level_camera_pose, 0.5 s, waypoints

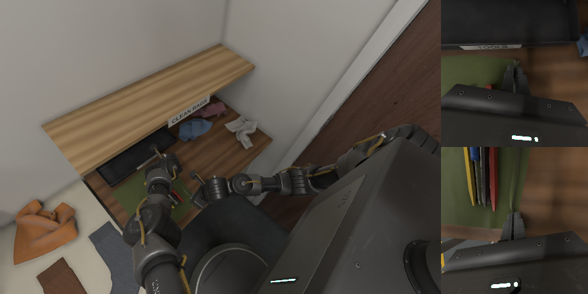R -1 851 323, -37 91 20, 47 0 88, 2. L -157 850 469, -30 82 48, 85 0 53, 7. Camera 868, 11 82 56, 99 -13 0
R500713331463591520547500588002 L461713367470582548585500553007

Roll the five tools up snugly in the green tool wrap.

R497706328463591520547500588002 L458706363470582548585500553006
